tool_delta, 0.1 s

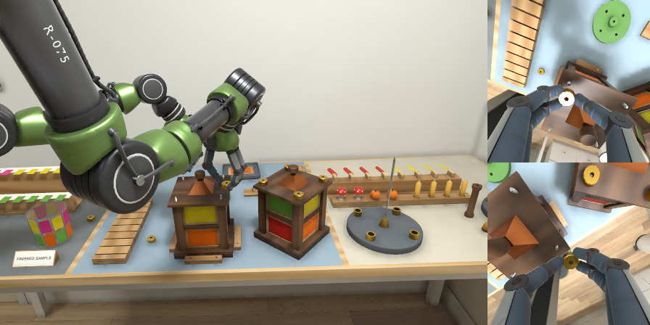R -59 394 743, 6 100 -3, 89 -6 -45, 14, tips 0 -15 143, 12 15 146, -12 17 146. L -186 408 863, -5 100 -1, 96 5 28, 14, tips 0 15 144, 12 -16 146, -12 -16 145. Base. Camera 624, -2 42 91, 100 4 0

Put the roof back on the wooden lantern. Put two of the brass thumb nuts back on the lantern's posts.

R493484508501501464486t500522490i500481492m500479491 L499501505500500500486t500479490i500520492m500518492 B500500500
